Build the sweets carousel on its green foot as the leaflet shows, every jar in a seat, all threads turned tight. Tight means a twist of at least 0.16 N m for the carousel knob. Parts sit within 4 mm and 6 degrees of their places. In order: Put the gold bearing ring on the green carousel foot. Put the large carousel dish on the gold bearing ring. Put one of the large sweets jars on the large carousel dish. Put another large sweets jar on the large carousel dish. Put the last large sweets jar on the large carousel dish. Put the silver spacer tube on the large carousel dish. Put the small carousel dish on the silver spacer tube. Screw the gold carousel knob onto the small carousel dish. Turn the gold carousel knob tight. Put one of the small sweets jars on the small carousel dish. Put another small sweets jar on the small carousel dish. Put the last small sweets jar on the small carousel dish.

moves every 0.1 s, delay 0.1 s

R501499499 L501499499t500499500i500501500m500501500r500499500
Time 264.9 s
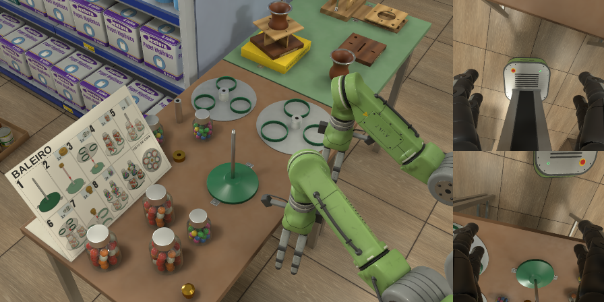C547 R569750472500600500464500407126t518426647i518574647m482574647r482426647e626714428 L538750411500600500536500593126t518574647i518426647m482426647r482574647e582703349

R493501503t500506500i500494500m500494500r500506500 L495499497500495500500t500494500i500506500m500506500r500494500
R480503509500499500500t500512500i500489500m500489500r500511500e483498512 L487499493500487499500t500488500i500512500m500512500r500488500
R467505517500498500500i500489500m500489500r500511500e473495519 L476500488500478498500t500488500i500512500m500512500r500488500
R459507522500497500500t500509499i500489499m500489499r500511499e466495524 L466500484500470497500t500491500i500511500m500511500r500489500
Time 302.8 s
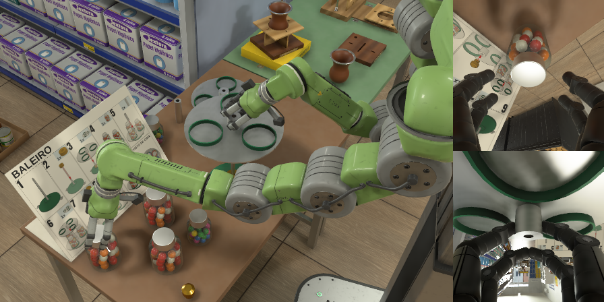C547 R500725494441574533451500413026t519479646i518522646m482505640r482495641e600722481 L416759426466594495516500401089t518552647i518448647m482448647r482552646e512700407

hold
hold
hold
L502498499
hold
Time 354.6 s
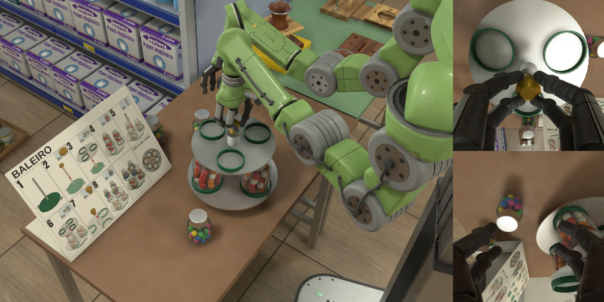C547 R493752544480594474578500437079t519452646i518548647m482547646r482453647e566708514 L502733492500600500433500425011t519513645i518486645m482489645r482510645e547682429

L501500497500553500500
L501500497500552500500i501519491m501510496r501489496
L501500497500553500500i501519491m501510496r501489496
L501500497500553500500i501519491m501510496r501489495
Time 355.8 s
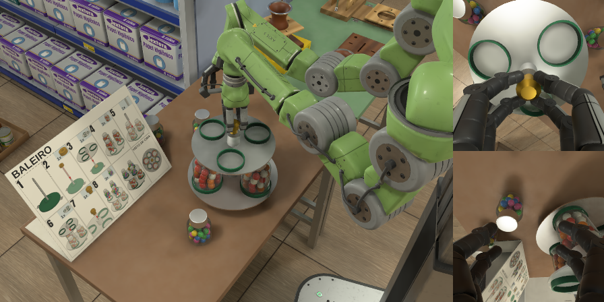C547 R493752544480594474578500437079t519452646i518548647m482547646r482453647e566708514 L503733492500600500494500600011t519514645i518486645m482490645r482510645e547673429

L500500498500553501500i501519491m501510496r501489495
L500500498500553501500i501519491m501510496r501489496
L500500498500553500500i501519491m501510496r501489496
L500500498500544500500i501519491m501510496r501489496
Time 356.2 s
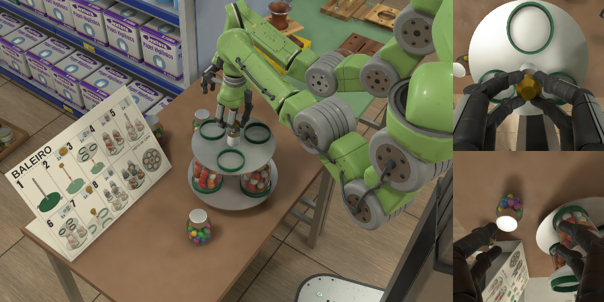C547 R493752544480594474578500437079t519452646i518548647m482547646r482453647e566708514 L503733492500600500566500575011t519514645i518486645m482490645r482510645e547673429

L500500498500524500500i501519491m501510496r501489495
L500500498500508500500i501519491m501510496r501489495
Li501519491m501509496r501489495
Li501519491m502509496r502489495
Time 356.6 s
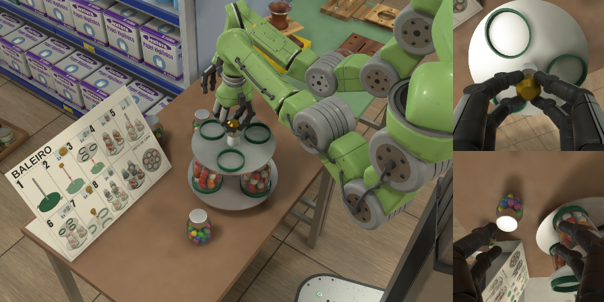C547 R493752544480594474578500437079t519452646i518548647m482547646r482453647e566708514 L503733492500600500591500542011t519514645i518486645m482490645r482511645e547673429

L501499498i501519491m502509496r502489495
Li501519491m502509496r502489495
Li501519491m502509496r502489495
Li502519491m502509497r502489496
Li502519491m502509497r502489496
Li502519491m502509497r502489496
Li502519491m502510496r502489496
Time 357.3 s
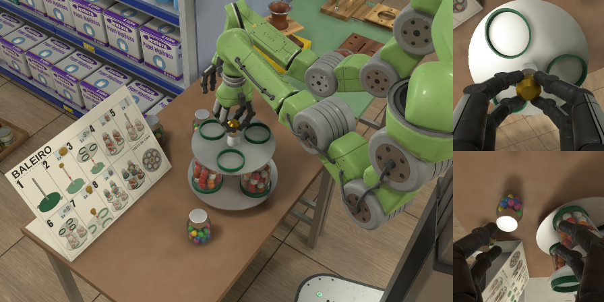C547 R493752544480594474578500437079t519452646i518548647m482547646r482453647e566708514 L503733492500600500591500542011t519514645i518486645m482489645r482510645e547673429

Li502519491m502510496r502489496
Lt499491496i501516493m501508497r501491496
L501500498t500496499i501506498m501503499r501497499
L500501499500499500500t500501500i500499500m500499500r500501500
Re499498501 L500501499500498500500t500501500i500499500r500501500e498507502
L500501499500496500500t500502500i500498500m500498500r500502500e499510501
Re499500501 L500501499500477500500t500502500i500498500m500497500r500502500e499514501
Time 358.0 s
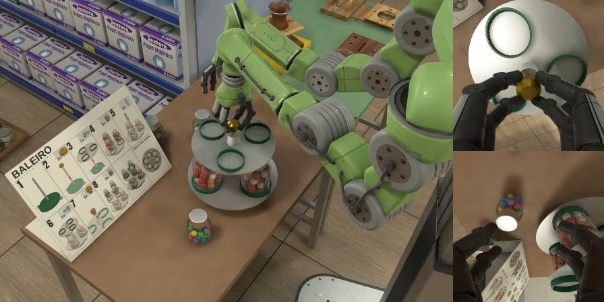C547 R493752544480594474578500437079t519452646i518548647m482547646r482453647e566708514 L503733492500600500590500544015t519516646i518484645m482488645r482512645e547674429

L500501499500455500500t500504500i500495500m500494500r500507500
L500500499500444501500t499505500i500494501m500491501r500510501
L500499499500442501500t499505500i500494501r500510501
L501499498500441500500t500502500i500498501
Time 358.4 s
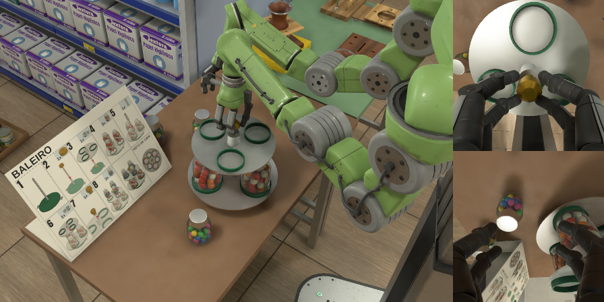C547 R493752544480594474578500437079t519452646i518548647m482547646r482453647e566708514 L502733492500600500545501589025t519521646i518480646m482482646r482519646e547680429

L502499498500441500500m500498501r500502501
L501499498500442500500
L501500499500442501500r500499500
L501500499500442501500r500499500
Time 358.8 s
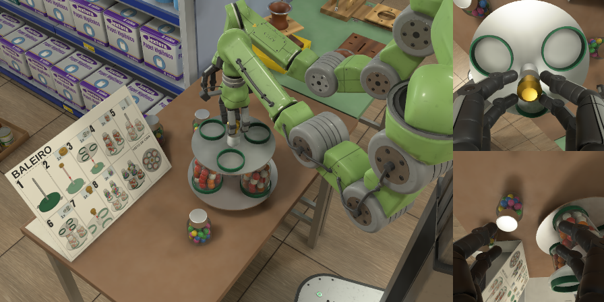C547 R493752544480594474578500437079t519452646i518548647m482547646r482453647e566708514 L502733492500600500462500592027t519522646i518478646m482478647r482523647e546685430

L501499499500441500500
L500499499500441500500
Re499498501 L500499498500442500500e497507502
L501500498500442500500
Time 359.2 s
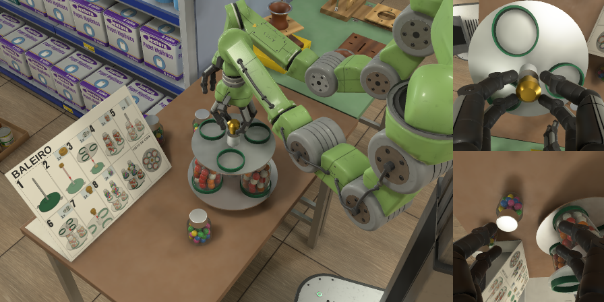C547 R493752544480594474578500437079t519452646i518548647m482547646r482453647e566708514 L502733492500600499405500530027t519522646i518478646m482478647r482522647e546690431

L501500498500442500500t500500501
L501499499500442500500e498505501
L501498499500442500500
L501499499500442500500e499501501
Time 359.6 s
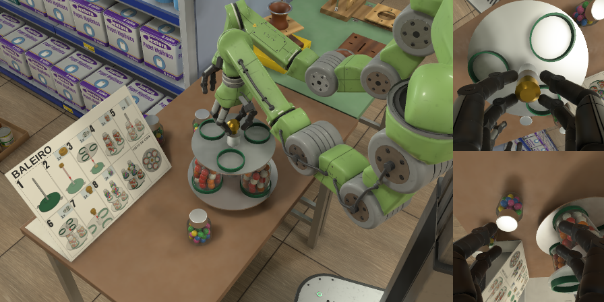C547 R493752544480594474578500437079t519452646i518548647m482547646r482453647e566707514 L502733492500600500415500447027t519522647i518478646m482478647r482522647e545693431

L501500498500441501500e499500500
L501500498500441501500e499500500
L501499498501442500500e499500501
L500498499501442500500e498499501
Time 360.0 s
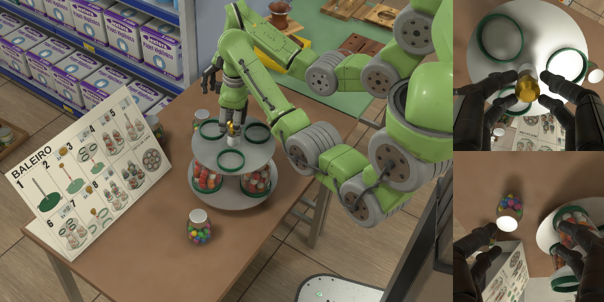C547 R493752544480594474578500437079t519452646i518548647m482547646r482453647e566707513 L503733492500600499485499401027t519522647i518478646m482478647r482522647e545693432

L500499499500442500500e498499501
L501500498500442500500e499500501
L501500498500442500500e499501500
L501499498501441500500
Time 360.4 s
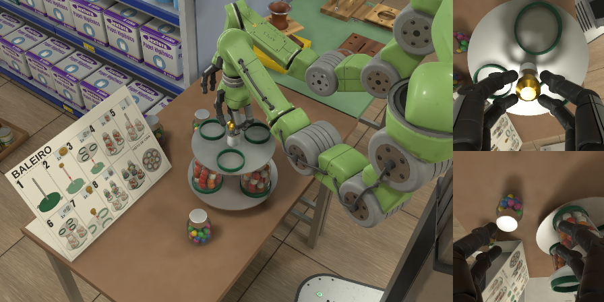C547 R493752544480594474578500437079t519452646i518548647m482547646r482453647e566707513 L502733492500600499565500424027t519522647i518478646m482478647r482522647e545693432

L501499499501444500500
L501499499500464500500
L501499499500486500500
L501499498
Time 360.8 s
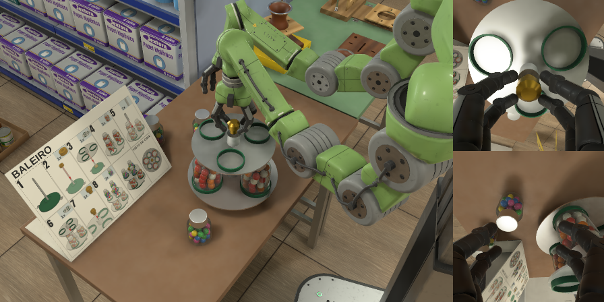C547 R493752544480594474578500437079t519452646i518548647m482547646r482453647e566707513 L502733492500600500597500477027t519522647i518478646m482478647r482522647e545696432

hold
Lt500497500i500502500m500503500r500498500
L501498498500501500500t500494500i500505500m500505500r500495500
L501497498500502500500m500505500
Lt500494500i500505500m500505500r500495500
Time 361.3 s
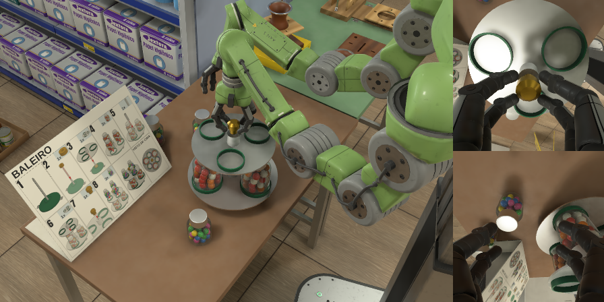C547 R493752544480594474578500437079t519452646i518548647m482547646r482453647e566707513 L502733492500600500598500479023t519519647i518480646m482480647r482520647e545696432

L501499499500504501500t500495500i500505500m500505500r500495500
L501499499500521500500t500497499i500502499m500502499r500498499
L501499498500541500500t500495497i500507497m500506497r500494497
L501499498500552500500t499492496i500512495m500510495r500490495
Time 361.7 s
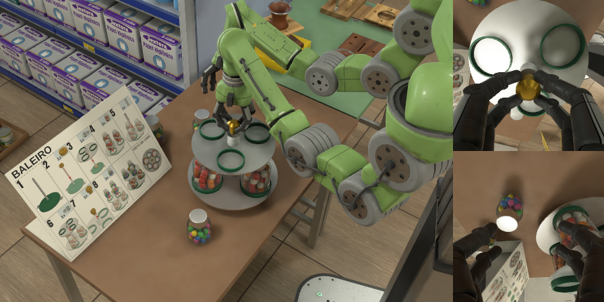C547 R493752544480594474578500437079t519452646i518548647m482547646r482453647e566707513 L503733492500600500594500466014t519514647i518484647m482485647r482515647e545695432

Re499500501 L501499498500555500500t499491496i500514494m500513495r500488495e501487498
L501498498500554500500t499490496i500516494m500514495r500488496
L501498498500554500500t499489495i500517493m500515494r500487495
L502498498500554500500i500518492m500516493
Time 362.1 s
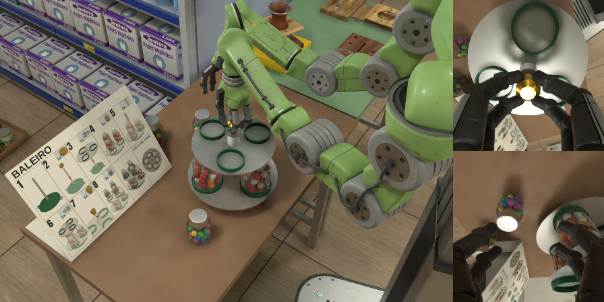C547 R493752544480594474578500437079t519452646i518548647m482547646r482453647e566707513 L502733492500600500543500410011t519512646i518485646m482488645r482512644e546690431

L502498498500554500500r500487494
L502498498500554500500t499488494i500519492m500517492r500485493
L502498498500554500500
Re498500501 L502498498500555500500e500486499
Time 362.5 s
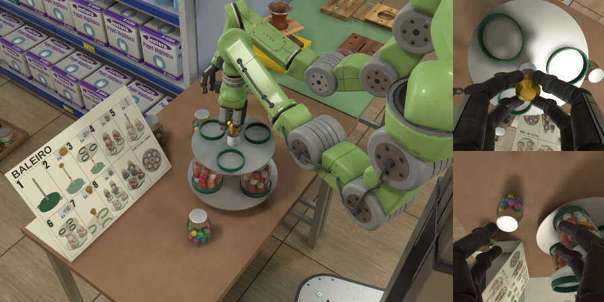C547 R493752544480594474578500437079t519452646i518548647m482547646r482453647e566707513 L502733492499600500465499406010t519512646i518486646m482488645r482511644e546687430

L502498497500554500500
L502498497500554500500
L502498497500554500500
L502498497500554500500
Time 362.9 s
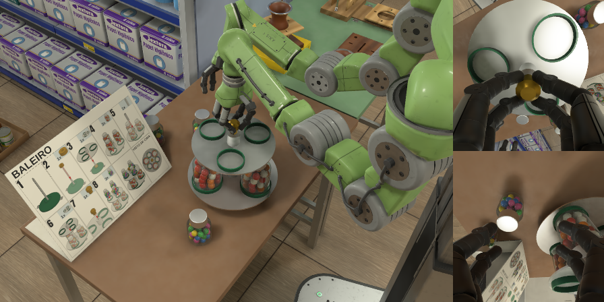C547 R493752545480594474578500437079t519452646i518548647m482547646r482453647e566708513 L502733492499600500408500461009t519512645i518486645m482488645r482511645e547682429

L502498497500554500500e498496502
L501498497499554500500e498500502
L501498497499554500500
L501498497500554500500e498497501
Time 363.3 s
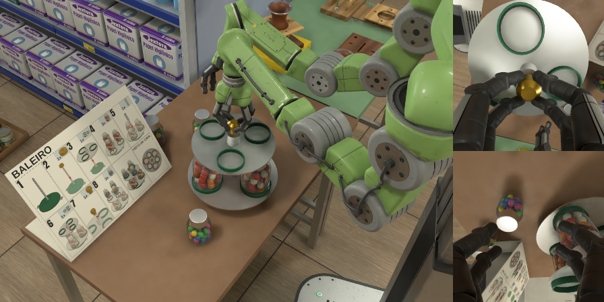C547 R493752544480594474578500437079t519452646i518548647m482547646r482453647e566708513 L503733492500600500408500539009t519512645i518487645m482489645r482511645e547681429

L501498497500555500500e498501501
L501498497500554500500
Re498498501 L501498497500554500500e498501501
L501498497500554500500e498502501
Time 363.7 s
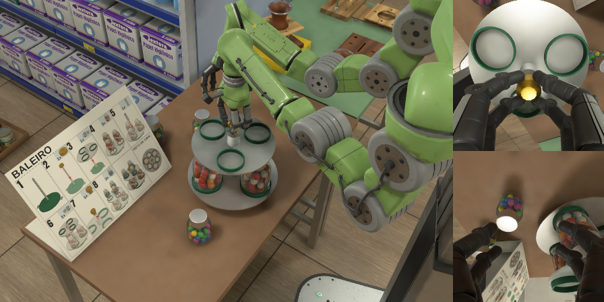C547 R493752544480594474578500437079t519452646i518548647m482547646r482453647e566709514 L503733492500600500464500593009t519512645i518487645m482489645r482511645e547680429

L501498497500554500500
Re499498501 L501498498500555500500e498499501
L501498498500554500500
Re499498501 L501498498500554500500e498501501
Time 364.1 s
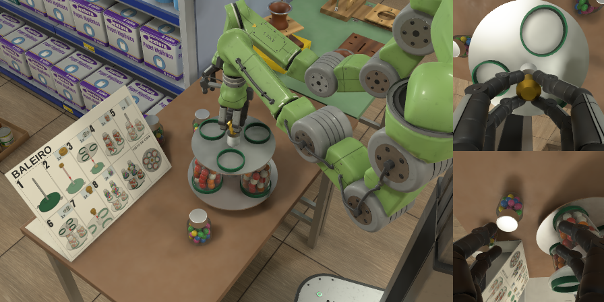C547 R493752544480594474578500437079t519452646i518548647m482547646r482453647e566708513 L503733492500600500542500591009t519512645i518487645m482489645r482511645e547680429

L501498498500552500500
L501498498500534500500
L501498498500513500500
Lt499490496i500514494m500513494r500488495
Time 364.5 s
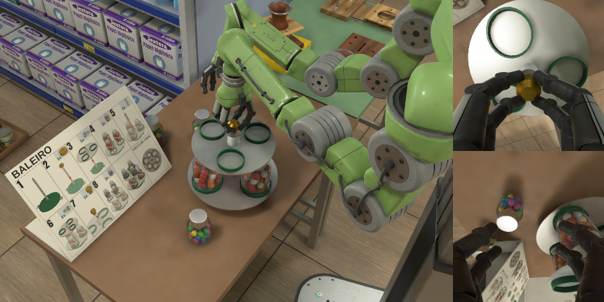C547 R493752544480594474578500437079t519452646i518548647m482547646r482453647e566708513 L503733492500600499590500544009t519512645i518487646m482489645r482511645e547680429

Lt499488495i500516493m500515493r500486494
Lt499490497i500513495m500512495r500489496
Lt499494498i500509497m500507497r500493498
L501498498500499500500t499502500i500500499m500498500r500502500
Lt499508500i500493500m500491501r500509501
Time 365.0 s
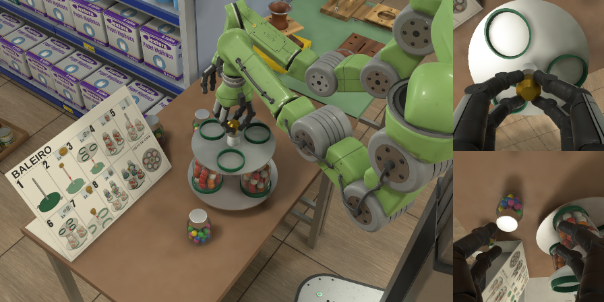C547 R493752544480594474578500437079t519452646i518548647m482547646r482453647e566708513 L503733492500600499591500542010t519512646i518486646m482489645r482512645e547679429

L501499498500496500500t499509500i500492500m500490501r500510501
L501499498500477500500t499508500i500492501m500490501r500510502
L501499498500455500500t500504501i500496501m500495501r500505501
L501499499500444500500t500501500m500499500r500501500
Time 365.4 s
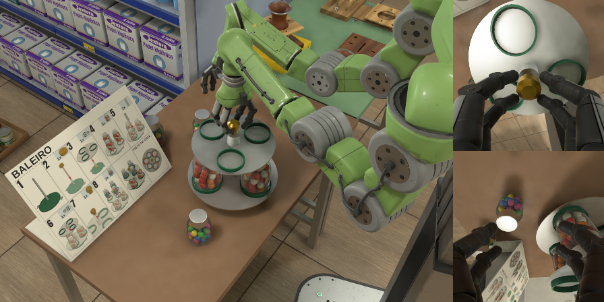C547 R493752544480594474578500437079t519452646i518548647m482547646r482453647e566708513 L503733492500600499578500562028t518522646i518478646m482478646r482522646e547680429

L501500499500442501500t500499500r500499500
L501500498500442501500i500501500
L501500498501442500500
L501499498501442500500
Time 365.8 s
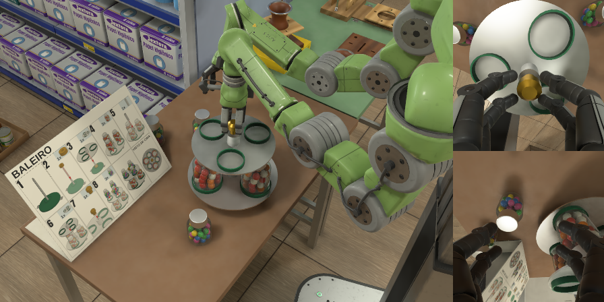C547 R493752544480594474578500437079t519452646i518548647m482547646r482453647e566708514 L503733492500600500504500600028t518522646i518478647m482478646r482522647e547685430

L501499499500443500500
L501499499500442500500
L501499499500442500500
L501499498500442500500
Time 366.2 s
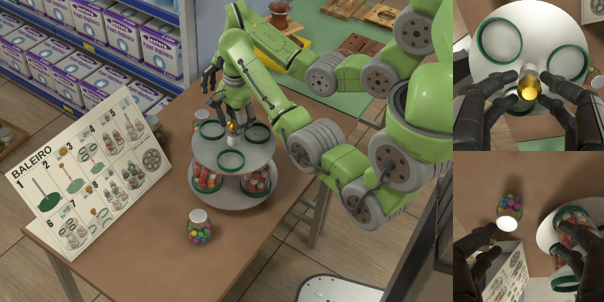C547 R493752544480594474578500437079t519452646i518548647m482547646r482453647e566708514 L503733492500600500435500576027t518522646i518478647m482478646r482521647e546690431

L501499498500442500500e497504502
L501500499500442500500
L500500499500442500500e498501503
L501499499500442500500e498499502
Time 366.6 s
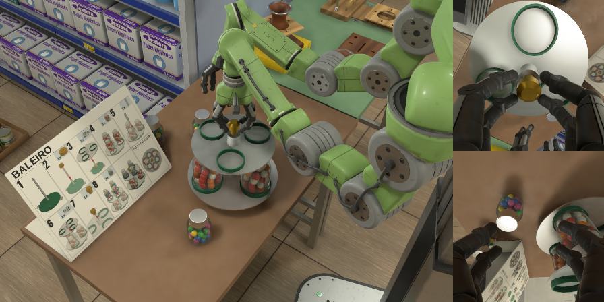C547 R493752544480594474578500437079t519452646i518548647m482547646r482453647e566707514 L503733492500600500401500489027t518522646i518479647m482478646r482521647e546693431

L501498498500442500500e499499502
L501499498500442500500e499499501
L500499498500442500500e499499501
L500499498501442500500e499500501
